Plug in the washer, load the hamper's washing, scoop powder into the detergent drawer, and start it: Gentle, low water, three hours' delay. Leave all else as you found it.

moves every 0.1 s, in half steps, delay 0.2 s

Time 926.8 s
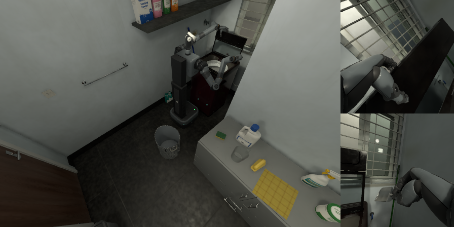C552 R704739643543569558587450496000t517537623i523546621m506557624r486542556e619777562 L687713770544590507411544486078t517501624i528406625m506406625r483406621e566717738

L465496469502500493500i500503500e452536545
L454494462501500491500
L443494455501502489500i500503500
L435496450501502485500
L428500446502500480500
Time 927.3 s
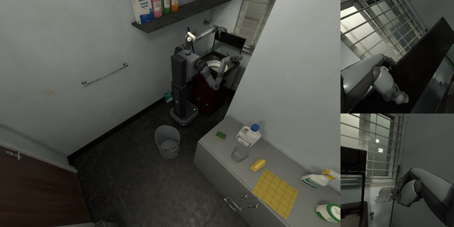C552 R704739643543569558587450496000t517537623i523546621m506557624r486542556e620777562 L679713763549587508415550486078t517501624i528406625m506406625r483406621e554728748

L422504441503500478500i500499500
L417512439503502476500
L419518440505502475500
L422526441505500475500t499497500
L424534443503500476500t499496500
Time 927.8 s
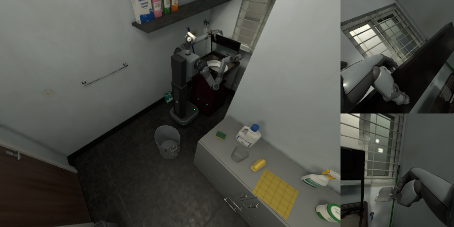C552 R704739643543569558587450496000t517537623i523546621m506557624r486542556e620777562 L659714748565575510426566488081t518503623i528407625m506406625r483406621e533747754

L428542446502502480500t499494501
L430546447502502487500t499492501
L435554450503500491500t498491501
L440560452501500491500
L445568455501502491500t498490501
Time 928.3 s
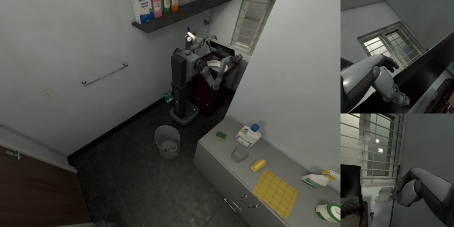C552 R704739643543569558587450496000t517537623i523546621m506557624r486542556e620777562 L640725734577562512439578490083t517505623i528406625m506406625r483406621e515769746

L448574458501502491500t499490501
L454580462501500491500t500490501
L460584469502500493500
L468586473502502493500t500492501
L474584479502502493500
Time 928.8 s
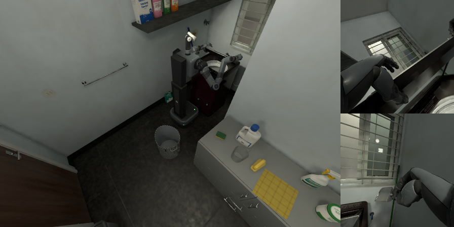C552 R704739643543569558587450496000t517537623i523546621m506557624r486542556e620777562 L626745723582555513446584491078t516501623i528406625m506406625r483406621e495787725

L480578483502500493500t501493502
L486574488501500496500
L493566492501502496500
L498556494t501495501
L501542497501500497500
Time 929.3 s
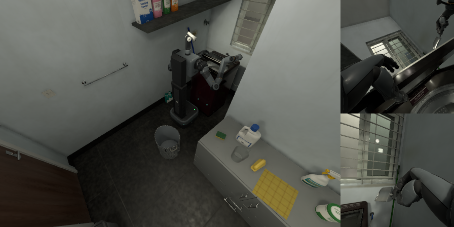C552 R704739643543569558586450496000t517537623i523546621m506557624r486542556e620777562 L619766719586550514451587492076t516499624i528406625m506406625r483406621e484794699

L501528497t501495500
L492514490
L481502481
L470496474
L463496470
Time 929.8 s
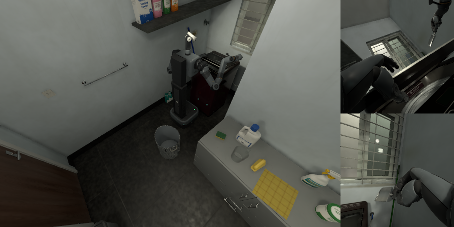C552 R705739643543569558587450496000t517537623i523546621m506557624r486542556e620777562 L617775716587548514453588492078t517500624i528406625m506406625r483406621e480795689

L457494464
L454496462t499493501
L471502476500500500500t499502500
Lt499505499
L500504500
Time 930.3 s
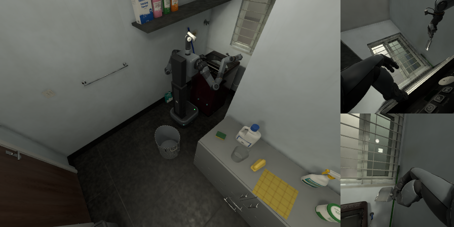C552 R704739643543569558586450496000t517537623i523546621m506557624r486542556e620777562 L607774708587548514453588493072t517495624i528406625m506406625r483406621e471789678

hold
hold
B499500499
B491500493
B476500482
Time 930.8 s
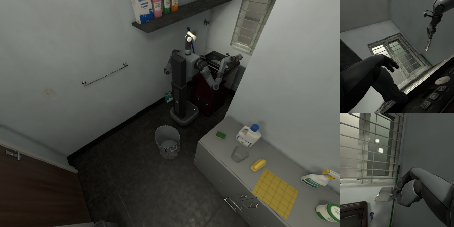C552 R704739643543569558587450496000t517537623i523546621m506557624r486542556e619777562 L607775708587548514453588493077t516500623i528406625m506406625r483406621e470789677

B461501469
R489492485 L491492490 B450502460
B447502458
L497498497 B450502463
B461501471
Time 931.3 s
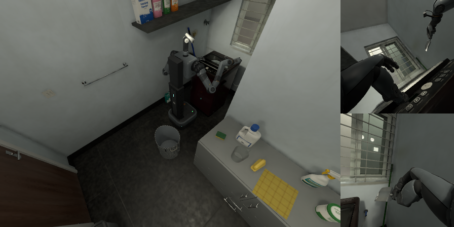C552 R691739615548569554586450487000t517537623i523546621m506557624r486542556e595777540 L600775689588548506453588497077t516500623i528406625m506406625r483406621e460789672

R506504511500500500500 B476501483
R508504510 L507504508
hold
hold
hold
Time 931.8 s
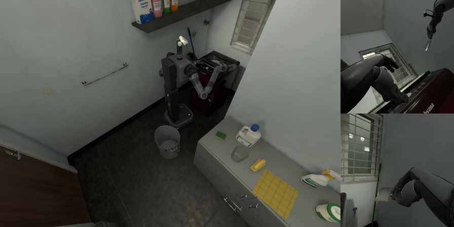C552 R677739594553569550584450481000t517537623i523546621m506557624r486542556e580778529 L592774675588547499453588501077t516500623i528406625m506406625r483406621e453789669

hold
R495496497
hold
hold
hold
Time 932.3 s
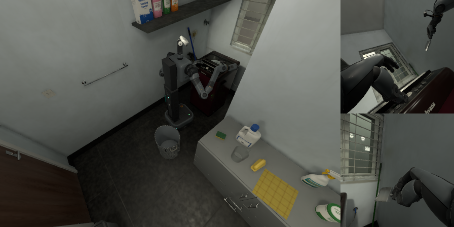C552 R678739595552569550584450481000t517537623i523546621m506557624r486542556e581778530 L592775676588547499453588501077t516500623i528406625m506406625r483406621e454789669

hold
Lt503499501i500498500
Lt526485502i501489498m500493500r500498500
Lt551458491i503474491m500476498r499486498
Lt553434472i504466483m500455487r497474494
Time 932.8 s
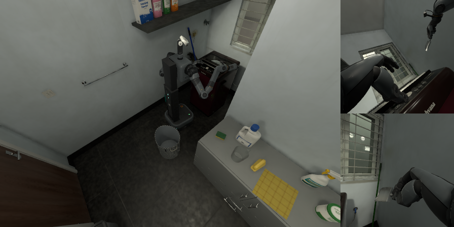C552 R678739595552569550584450481000t517537623i523546621m506557624r486542556e581778530 L593775676588548499452588501078t519499624i528405625m506406625r483406621e454789669

Lt525422456i504468479m500458484r496458481
Ri499488493 Lt491435459i502480484m500472483r497470484
Rt507540476i499489493 Lm500487489
Rt507540475m500472481 Lt485485492i500498499m500495495
Rt507539475 Lt495502504i498517514m500514510r500504503
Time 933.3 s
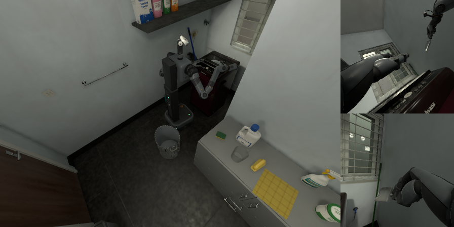C552 R678739595552569550584450481000t517537623i523546621m506557624r486542556e581778530 L593775676588548499452588501031t570406578i533362602m506354608r479363605e454789669

Ri499490493 Lt495517511i495548527m500557520r503534516
Rt506538475 Lt487531513i492577522m500594494r507580504
Rt506537476i499491494 Lt475542506i493568508m500582460r507586469
Rt506536476i499491494 Lt470540497i496541498m500544455r504557448
Ri499492494
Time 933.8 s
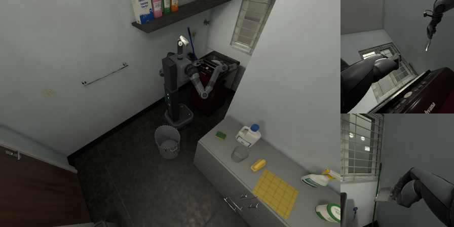C552 R678739596552569550584450481000t517537622i523546620m506557624r486542556e581778530 L593775676588548499452588501000t552420587i526422629m506432615r485424617e454789669

Rt505535477 Lt489514496i500503499
Rt505534478i499493495 Lt491507496i500497501m500501495r500500496
Rt506535478i499492495m500472480 L507498502499500503500t492505496
Rt506536479i499491495 L523492511496502508500t492505496r500500499
L540484519495504516500t493504496i501489505
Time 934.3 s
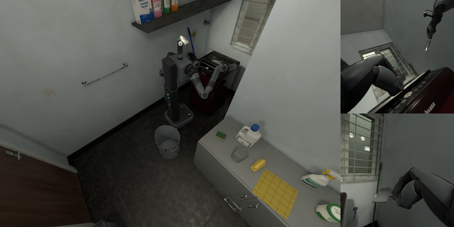C552 R678739596552569550584450481000t517537620i524546618m506557624r486542556e581778530 L593775676588548499452588501000t535452586i523464619m506456576r487460567e454790670

Rt506537479i499490495 L555476526495504523500t494504496
Ri499489495 L561472531495504529500t494505496
Rt507538479 L558470536495504531500t495505496
Rt507539479i499489495 L554470541495504531500t495506496i501486506
L549470547498504532500t496506496
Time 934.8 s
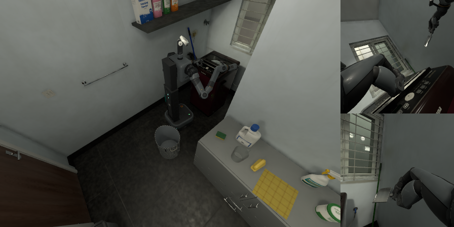C552 R678739596552569550584450481000t517537621i523546619m506556623r486542556e581778530 L605770681577563493437577499000t535453585i522466618m506457575r487460567e474787707

Rt507540478i499488494 L547472552500502532500t496507496i501486506
Ri499489494 L550476557500500534500t496507496i501485506
Rt507541477i499488493 L559486563502498533500
L567500569505498528500t494505496
L569520570507498521500
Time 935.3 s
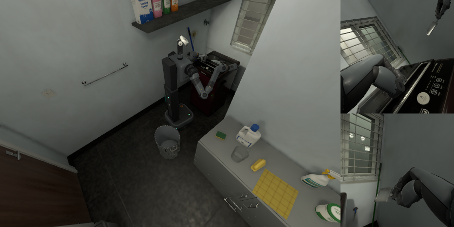C552 R678739596552569550584450481000t517537622i523545620m506556623r486542556e581778530 L619763695555583491417555499000t536456585i522465618m506457575r487460567e495765733

L565538565508498512500
L559550558508498504500t495505497
L550552549506500500500t496505496
L537550536506500498500
L518550517e508514491
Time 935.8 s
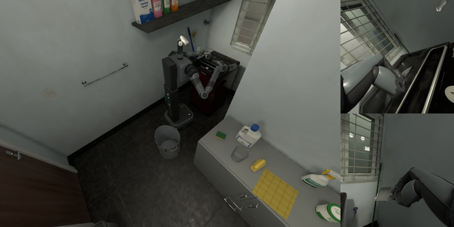C552 R678739596552569550584450481000t517537623i523545620m506557624r486542556e581778530 L636772713543590497410543500000t536456585i522465618m506457575r487460567e508759735

L505550503
L499542498t494504496
L497536499t494505495
L499528498
L499528498i501484507
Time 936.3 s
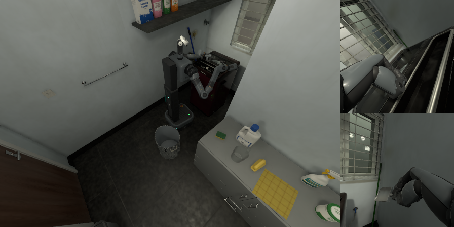C552 R678739596552569550584450481000t517537623i523545620m506557624r486542556e581778530 L639784716544590499410544501000t536456585i522465618m506457575r487460567e508764732

L499526498501500502500t495504496i501483507
L500512500t495505496i502481508
L498488501t496505496i502480508
L491466492t494505495i502479508
L471450476i502482507
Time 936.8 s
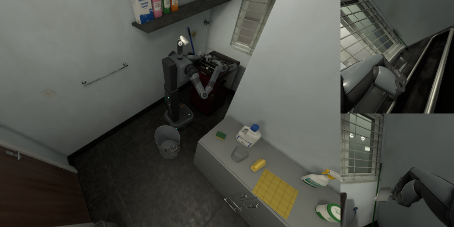C552 R678739596552569550584450481000t517537623i523545620m506557624r486542556e581778530 L639786716544590499410544501000t536456585i522466618m506457575r487460567e508764732

L450456464t495505495i501485506
L436476466t496505496
L432492472
L432500474t496505495i501485506
L432500474t496503496
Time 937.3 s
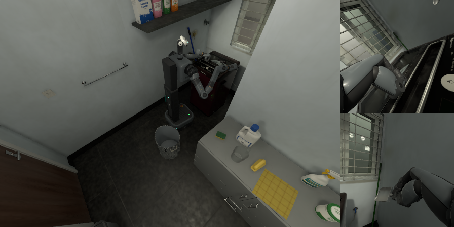C552 R678739595552569550584450481000t517537623i523545620m506557624r486542556e581778530 L628777709544590499410544501000t536457584i522465618m506457575r487460567e498763734

L431500474t498503498
L429506471i501494502
L425518464
L434524465t498502498
L464514480t498500498i500497501
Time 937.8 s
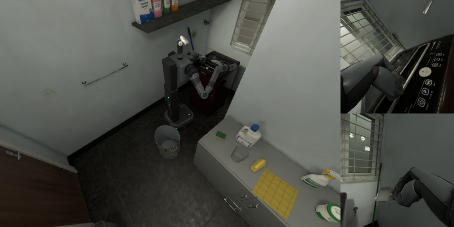C552 R678739596552569550584450481000t517537623i523545620m506557624r486542556e581778530 L610778702544590500410544501000t532460581i523453624m506457575r487460567e481764731

Lt497499498i500498501
Li500499500
L503502501t498498499
Lt498498499
Lt498499499i500501500
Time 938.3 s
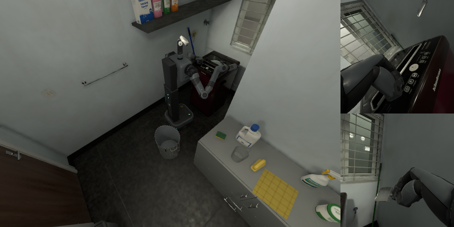C552 R678739596552569550584450481000t517537623i523545620m506557624r486542556e581778530 L603781698544590500410544501000t529459581i524452624m506457575r487460567e476765730

L499512504t497499499e496498501
L501530508t497499499e491502497
L501542508e490512489
L499544504
L498532501500502500500t499499500
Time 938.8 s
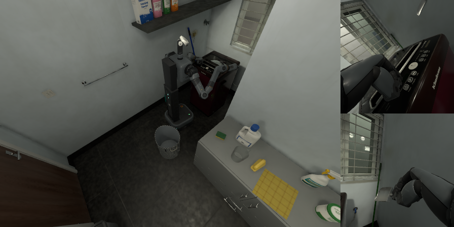C552 R678739596552569550584450481000t517537623i523545620m506557624r486542556e581777530 L603785699544590499410544502000t525457581i524452624m506457575r487460567e475765729

hold
L500488500i500501500
L502468499i500502499
L502462499
L500470500
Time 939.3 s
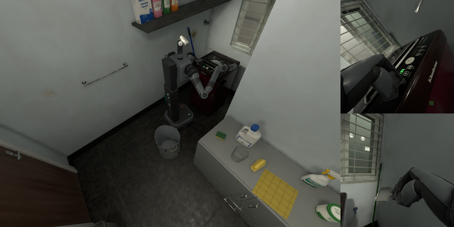C552 R678739596552569550584450481000t517537623i523545620m506557624r486542556e581777530 L603788700544590499410544502000t523456581i524452624m506457575r487460567e475765729

L498482501
Li500501500
hold
Li500499500
L502500499
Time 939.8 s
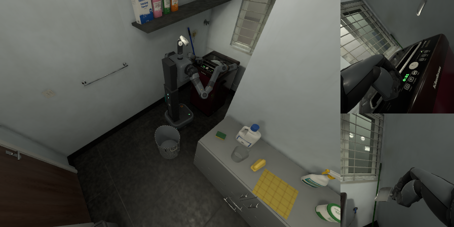C552 R678739596552569550584450481000t517537623i523545620m506557624r486542556e581777530 L603782700544590499410544502000t523456581i523454624m506457575r487460567e476763730

L513508483
L528518463i500499500
L525530468
L510540486
L499532498
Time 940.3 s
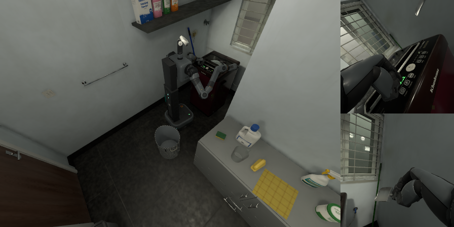C552 R678739596552569550584450481000t517537623i523545620m506557624r486542556e581777530 L607786695543590499410543502000t523457581i523453624m506457575r487460567e481769728

L496512501
L498488501
L501468502
L503470501
hold
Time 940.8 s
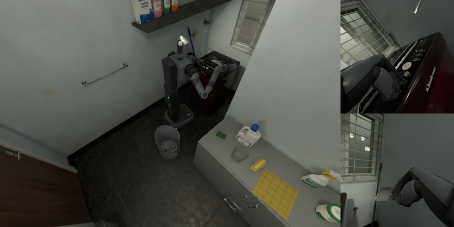C552 R678739596552569550584450481000t517537623i523545620m506557624r486542556e581777530 L607787694544590499410544502000t523457581i524453624m506457575r487460567e481770727

L497512499
L497532499
L500532500
hold
L500488500
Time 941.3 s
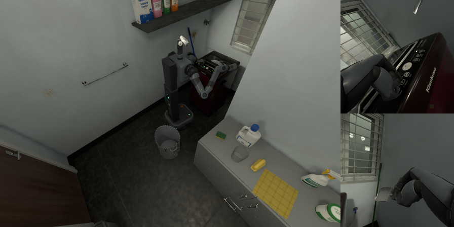C552 R678739596552569550584450481000t517537623i523545620m506557624r486542556e581777530 L607790694544590499410544502000t523457581i523453624m506457575r487460567e481771726

L500468500
L501462502
L501470502
L500482500
hold
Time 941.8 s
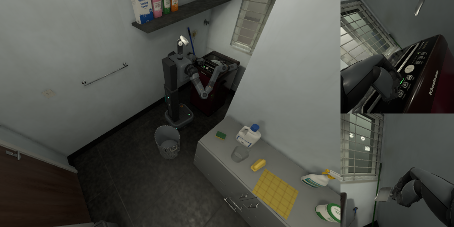C552 R678739596552569550584450481000t517537623i523545620m506557624r486542556e581777530 L607783695543590499410543502000t523457581i523453624m506457575r487460567e482769728

L500498500
hold
L501500497
L518502477
L541504451e563534486
L554506434e581540478
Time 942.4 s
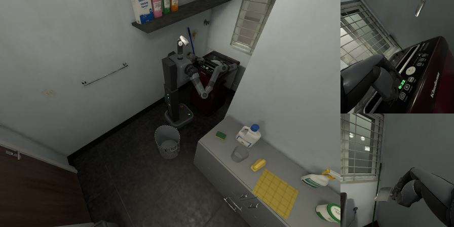C552 R678739596552569550584450481000t517537623i523545620m506557624r486542556e581777530 L609783693544590499410544502000t523457581i523453624m506457575r487460567e485770728

L557506429e583538471
L555504429e581532465
L553504430e580526463
L553504432499500498500e577522460
L554506434e570516458
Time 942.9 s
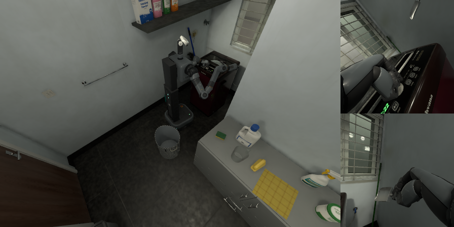C552 R678739596552569550584450481000t517537623i523545620m506557624r486542556e581778530 L623784674543590499410543502000t523457581i523453624m506457575r487460567e507779720

L538520454e542514467
L513536481e505514482
L497532499
hold
L499488503
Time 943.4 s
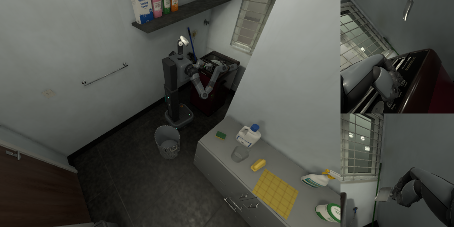C552 R678739595552569550584450481000t517537623i523545620m506557624r486542556e581778530 L631790665544590499410544502000t523457581i524453624m506457575r487460567e515783713

L501470502
L500470500
L500486500
L498512501
L498534501
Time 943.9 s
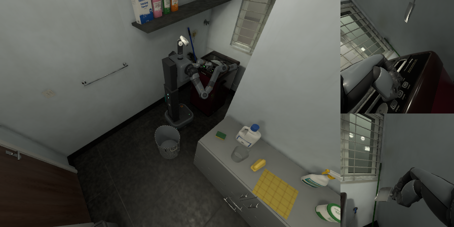C552 R678739596552569550584450481000t517537623i523545620m506557624r486542556e581778530 L631785665544590499410544502000t523457581i523453624m506457575r487460567e517782714

L500532500
hold
L500488500
L500468500
L500462500
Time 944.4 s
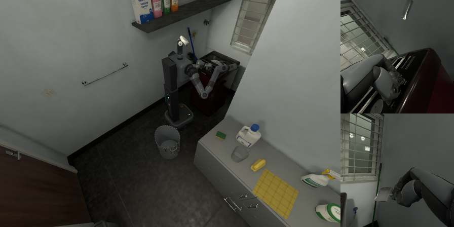C552 R678739596552569550584450481000t517537623i523545620m506557624r486542556e581778530 L631789665544590499410544502000t523457581i523453624m506457575r487460567e515783713

L500470500
L500482500
hold
hold
hold
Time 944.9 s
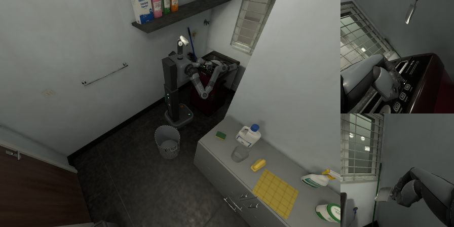C552 R678739596552569550584450481000t517537623i523545620m506557624r486542556e581778530 L631782665544590499410544502000t523457581i523453624m506457575r487460567e518781714

L483504520e477494518
L465508541
L456512552
L461514549
L476528529
L492538509
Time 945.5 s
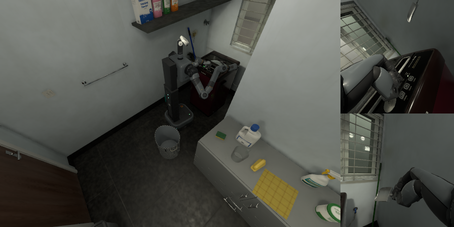C552 R678739596552569550584450481000t517537623i523545620m506557624r486542556e581778530 L624784673544590499410544502000t523457581i523453624m506457575r487460567e506780720

L500530500
L502508499
L500484500
L500468500
L502472499
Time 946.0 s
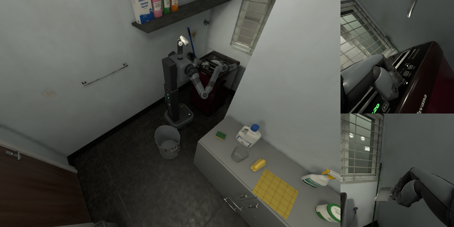C552 R678739595552569550584450481000t517537623i523545620m506557624r486542556e581778530 L622789676544590499410544502000t523457581i523453624m506457575r487460567e503781719

L500492500
L500516500
L498534501
L500528500
L500508500
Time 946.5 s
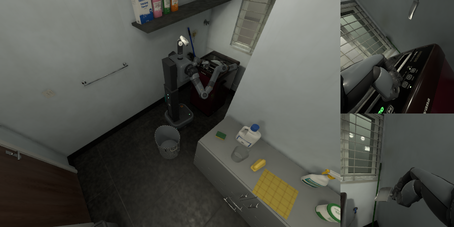C552 R678739595552569550584450481000t517537623i523545620m506557624r486542556e581778530 L622788676544590499410544502000t523457581i523453624m506457575r487460567e503781719

L500484500e508490510
L500468500
L500472500
L500492500
L500518500
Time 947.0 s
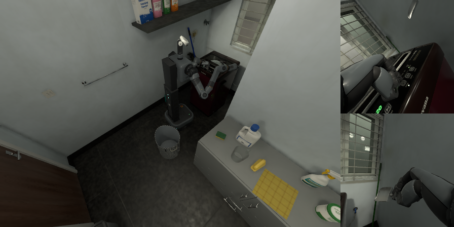C552 R678739596552569550584450481000t517537623i523545620m506557624r486542556e581778530 L622785676544590499410544502000t523457581i523453624m506457575r487460567e505779721

L500536500
L500528500
L500506500
L498484501
L501466502
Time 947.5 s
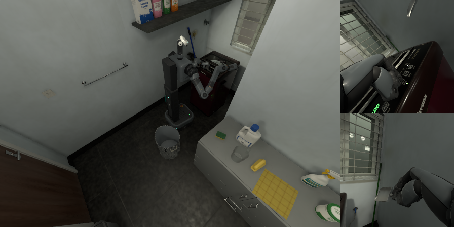C552 R678739596552569550584450481000t517537623i523545620m506557624r486542556e581778530 L622790675544590499410544502000t523457581i523453624m506457575r487460567e503781719

L503462501
L500472500
L497484499
hold
hold
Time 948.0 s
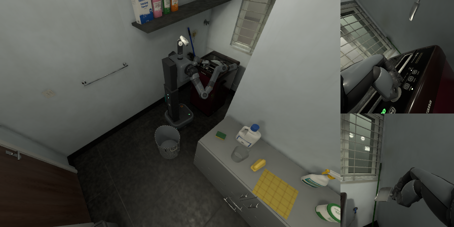C552 R678739596552569550584450481000t517537623i523545620m506557624r486542556e581778530 L622783676544590499410544502000t523457581i523453624m506457575r487460567e506779721

hold
L480504528
L459510554
L447512564e419470529
L450514559
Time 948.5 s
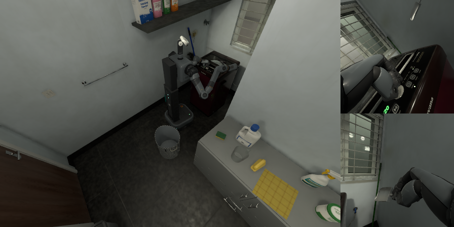C552 R679739595552569550584450481000t517537623i523545620m506557624r486542556e581778530 L618783681544590499410544502000t523457581i523453624m506457575r487460567e499777723

L468528538
L489540512
L502528499
L503506497
L500484500
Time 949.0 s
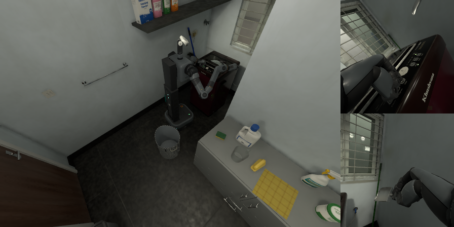C552 R678739596552569550584450481000t517537623i523545620m506557624r486542556e581777530 L611790689544590499410544502000t523457581i523453624m506457575r487460567e487775725

L500466500i500498501
L503462501
L500472500i500499500
L500484500i500501500
hold
